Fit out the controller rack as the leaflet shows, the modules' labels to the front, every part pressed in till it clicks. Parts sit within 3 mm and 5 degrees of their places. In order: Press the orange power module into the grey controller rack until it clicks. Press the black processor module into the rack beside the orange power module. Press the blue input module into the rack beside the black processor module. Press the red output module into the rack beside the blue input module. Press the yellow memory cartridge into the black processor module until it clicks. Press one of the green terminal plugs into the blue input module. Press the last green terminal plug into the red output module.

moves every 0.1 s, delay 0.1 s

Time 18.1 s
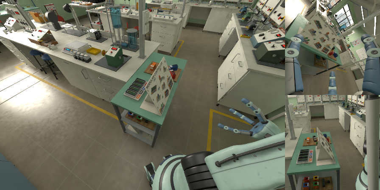C551 R605607310438507578569458559142t500418647i571541647m429541647e601526266

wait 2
B500498501
B500495503
B500493505
B500491506
B501489507
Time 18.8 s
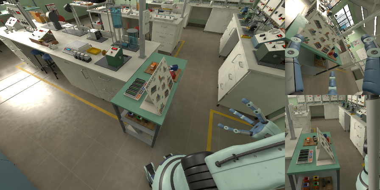C551 R605607310438507578569458559142t500418647i571541647m429541647e601526266

B501488509
B500486511
B500483512
B501481513
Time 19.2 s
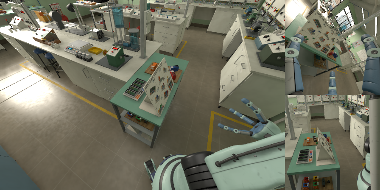C551 R605607310438507578569458559142t500418647i571541647m429541647e601526266

B501479514
B501478515
B501476516
B501474518
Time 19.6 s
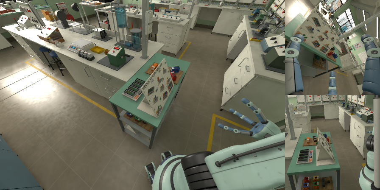C551 R604607310438507578569458559142t500418647i571541647m429541647e601526266

B501473519
B501472520
B502470521
B502468522
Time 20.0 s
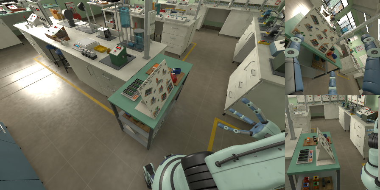C551 R604607310438507578569458559142t500418647i571541647m429541647e601526266

B502466523
B501466524
B501466524
B502463525
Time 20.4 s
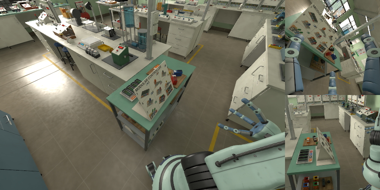C551 R604607310438507578569458559142t500418647i571541647m429541647e600526266

B502463526
B502461527
B502462526
B502461527
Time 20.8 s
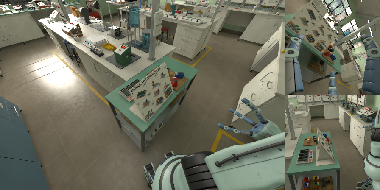C551 R604607310438507578569458559142t500418647i571541647m429541647e600526266

B502461527
B502460528
B502460527
B502460528
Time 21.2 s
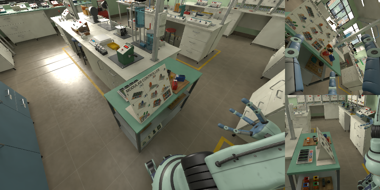C551 R604607310438507578569458559142t500418647i571541647m429541647e600526266

B502460528
B502460528
B502460528
B502461527
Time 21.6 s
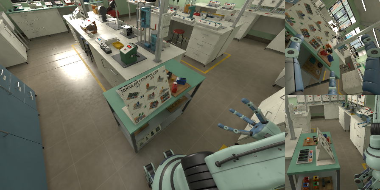C551 R605607310438507578569458559142t500418647i571541647m429541647e601526266

B502461527
B502462526
B502462526
B502463526
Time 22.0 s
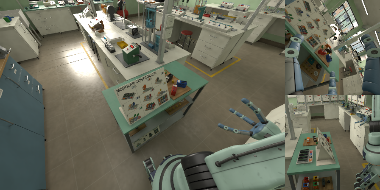C551 R604607310438507578569458559142t500418647i571541647m429541647e600526266

B502464525
B502465524
B502466524
B501467523
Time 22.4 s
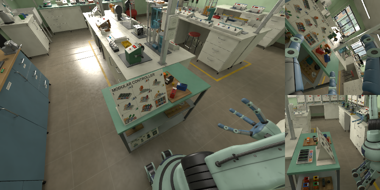C551 R604607310438507578569458559142t500418647i571541647m429541647e601526266

B501468522
B501470521
B501472520
B501473519
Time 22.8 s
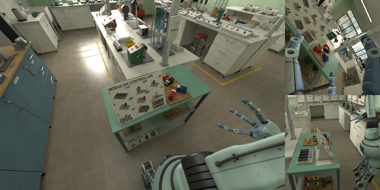C551 R604607310438507578569458559142t500418647i571541647m429541647e600526266

B501474517
B501476516
B501478515
B501481514
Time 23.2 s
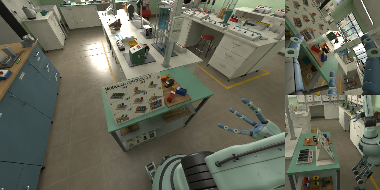C551 R604607310438507578569458559142t500418647i571541647m429541647e600526266

B501482513
B501484511
B500486509
B500488508
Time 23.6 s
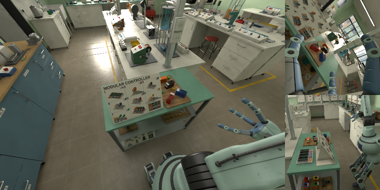C551 R604607310438507578569458559142t500418647i571541647m429541647e600526266

B500490507
B501492506
B501494504
B500496503
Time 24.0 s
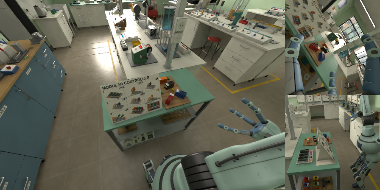C551 R604607310438507578569458559142t500418647i571541647m429541647e600526266

hold
hold
hold
hold
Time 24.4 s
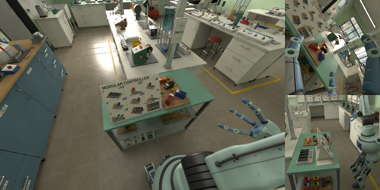C551 R604607310438507578569458559142t500418647i571541647m429541647e600526266

hold
hold
hold
B504500499
B515500496
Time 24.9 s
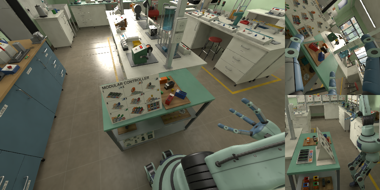C551 R604607310438507578569458559142t500418647i571541647m429541647e601526266

B531499492
B543499488
B548499487
B542499489
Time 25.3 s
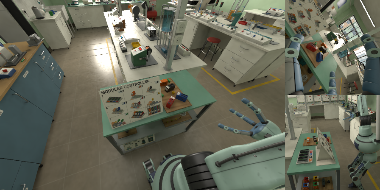C551 R604607310438507578569458559142t500418647i571541647m429541647e600526267

B527499493
B511500497
hold
hold
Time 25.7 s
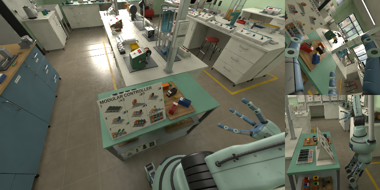C551 R605607310438508578569458559142t500418647i571541647m429541647e601526265

hold
hold
hold
hold
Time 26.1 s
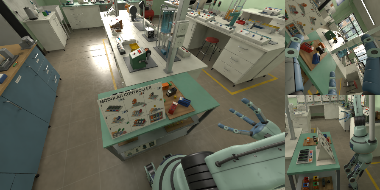C551 R605607310438507578569458559142t500418647i571541647m429541647e601526266

R500500500t500501500i499500500m501500500
R500501504496498503500t500512500i490494500m510494500
R499503508491497507500
R498507515484494512500t500511500i491495500m509495500
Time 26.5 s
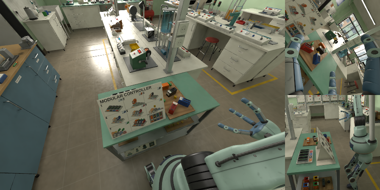C551 R604607311437508577569460561142t500421647i568540647m432540647e601526267

R497510520478492516500t500507499i491495499m509495499
R496513524472491517500t500506500i491495500m509495500
R494516527467490517500t500505500i491495500m509495500
R492517528465491515500t500506500i490494500m510494500
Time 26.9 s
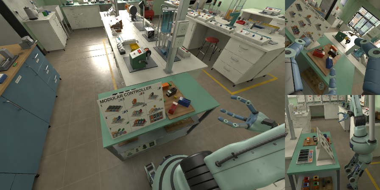C551 R603611318426516566566498575113t500434647i555532647m445532647e601529275

R491518527463493512500t500507500i490494500m510494500
R490519527462494509500t500508500i490494500m510494500
R489520527462496506500t500508500i490494500m510494500
R488521528461497502500t500508500i496498500m504498500
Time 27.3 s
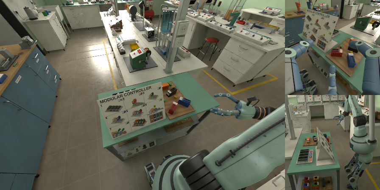C551 R599620330415530543552551569091t500442647i544526647m456526647e600533287

R488522529460499499500t500508500i496498500m504498500
R487522529461501496500t500508500i498499500
R487522530462503493500t500502500i495497499m505497499
R486523532464505489500t500515497i478487494m522487494
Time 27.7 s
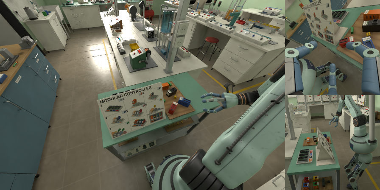C551 R593630342414547517550581529076t500452647i539523647m461523647e596537300

R486522533466507485500t500505499i495497499m505497499
R485521535468510482500t500518496i484490495m517490495
R483521538470512479500t500496502i511507503m489507503
R482520540475514477500
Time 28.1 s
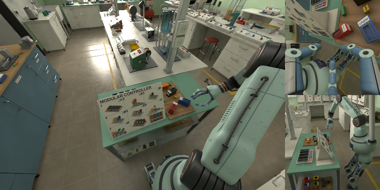C551 R588640356426567494567572481051t500462645i527515644m473515644e587542312

R481519543479516476500t500491502
R478516546483519475500
R475514549487521474500
R472510550493522474500
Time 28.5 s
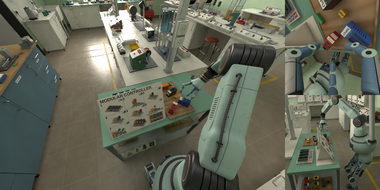C551 R580649375450585482576533445068t500457647i536521647m464521647e576547323

R469507551498522476500
R467504550502522479500
R465501550505522481500
R464499546508521485500
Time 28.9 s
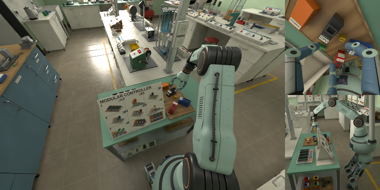C551 R567653398478597488560504420069t500457647i537522647m463522647e562552330

R465499540510518488500
R471502531509514492500
R479506522507510495500
R490508512504506498500
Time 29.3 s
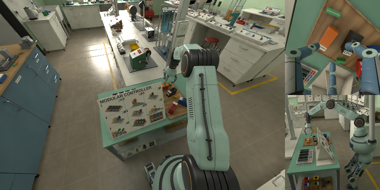C551 R553653416495600503538504408069t500457647i537522647m463522647e550556334

R497508504
hold
hold
hold
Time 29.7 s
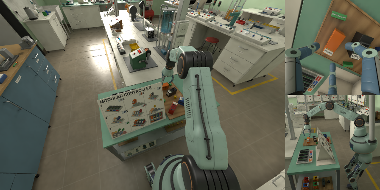C551 R550656419497600506533507406069t500457647i537522647m463522647e548558335

hold
R501504500
R502508499500500499500
R502514499
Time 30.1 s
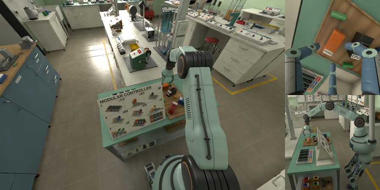C551 R551657419498600507533507406069t500457647i537522647m463522647e548559335

R502518499
R502521500
R502520500
R501518500
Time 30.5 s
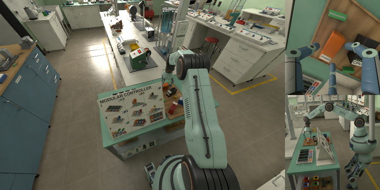C551 R552665419498600506533507406069t500457647i537522647m463522647e548562337

R501514500
R500510500
R500506500
hold
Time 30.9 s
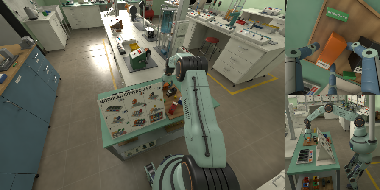C551 R552671419498600506533507406069t500457647i537522647m463522647e549565338

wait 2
Rt500512500i490493500m510493500
hold
Rt500512500i489493500m511493500
Rt500509500i488493499m499501499
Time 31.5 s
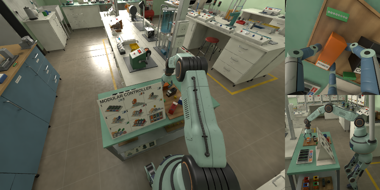C551 R552671419498600506533507406055t500465647i531518647m469518647e549566339

Rt500502499i493496499m502498499
Rt500516494i481488491m520488491
Rt500529486i467478478m537478479
Rt500539478i459473466m543474468
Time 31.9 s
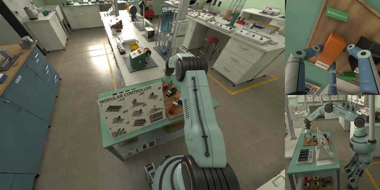C551 R552671419498600507533507406048t500467647i525517647m473517646e549565339

Rt500539477i467474472m532475474
Rt500543475i479473480m520474482
Rt500540478i478476478m522476478
hold
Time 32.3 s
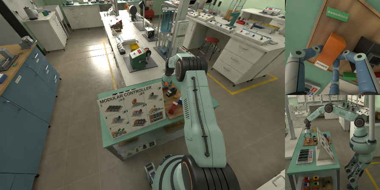C551 R552671419498600506533507406028t500468646i506515640m494515640e549566339

hold
hold
hold
R500499499
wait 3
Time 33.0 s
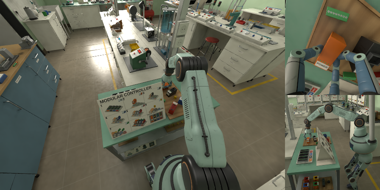C551 R552671418498600506533507406028t500468646i506516640m494516640e549565338

R500495500
R499490500
R495482498500499500500
R488475496500497500500
R476471493500493500500
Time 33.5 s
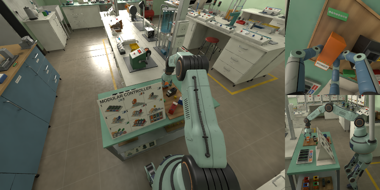C551 R551667418498600507534507406028t500468646i506516640m494516640e548563337

R465474490499488500500
R454481488499484500500
R446488486499480500500
R445495485499477500500
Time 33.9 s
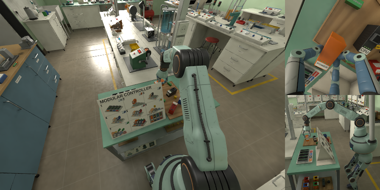C551 R536656414497600506549506413028t500468646i506516640m494516640e541555333

R443498485500475500500
R443500485500474500500
R443499485499473500500
R443499485499472501500t500539479i478475476m522475476
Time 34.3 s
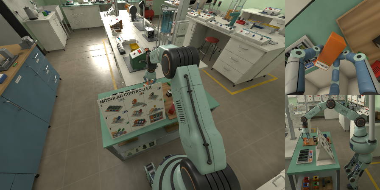C551 R511655408496600504577505437028t500468646i506516640m494516640e530552330

R444499485500472501500
R443500484500472501500
R444500485500474501500
R443500485500474502500
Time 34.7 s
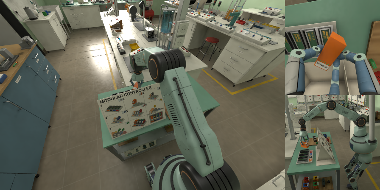C551 R486655401495600502597505475027t500468646i506516640m494516640e518554327

R443499486500475502500
R443500485500477501500
R446500485500480501500
R454502488500484502500
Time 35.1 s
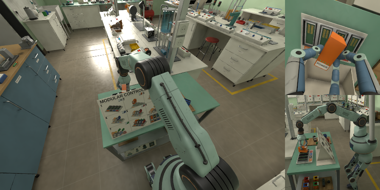C551 R460655395494600499599506513027t500468646i506516640m494516640e506561326

R465504491500489502500
R479505494500493501500
R490504497
R496502499
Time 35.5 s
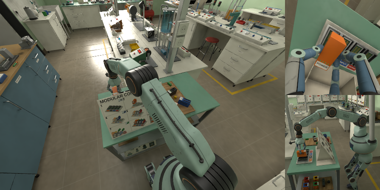C551 R444657391493600498595508531027t500468646i506516640m494516640e498568325

R499500500
hold
hold
R500501500
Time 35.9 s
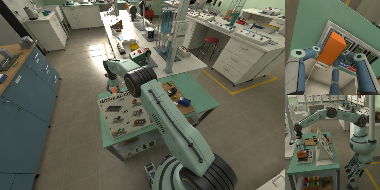C551 R443658390492600498595508531027t500468646i506516640m494516640e498569325

R499503499500499500500
R499506498
R498508498500499499500
R498509498
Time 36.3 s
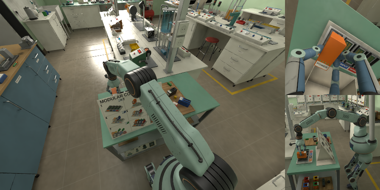C551 R443660390493600498594508532027t500468646i506516640m494516640e497570325

R499508499
R500507500
R500507500
R500505500
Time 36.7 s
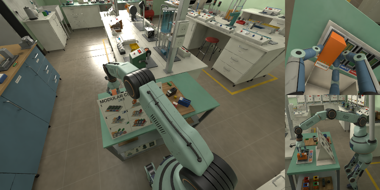C551 R443664390493600498594507533027t500468646i506516640m494516640e496572325

R500503500
R501503500
hold
hold
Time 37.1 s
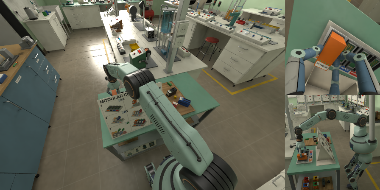C551 R442665390493600498594507533027t500468646i506516640m494515640e496573325

R501505500
R501509500
R500512500
R500513499
R501515499
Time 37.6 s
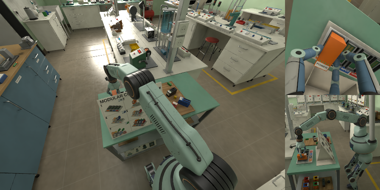C551 R442666390492600498594508533027t500468646i506515640m494515640e496574326

R501518499i479476478m521476479
hold
R500513500
R500507500
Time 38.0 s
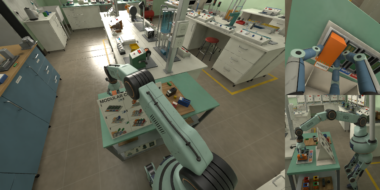C551 R442667391492600499594508533027t500468646i505516639m495516639e495574327

R500502500
R500501500
R501501500
hold
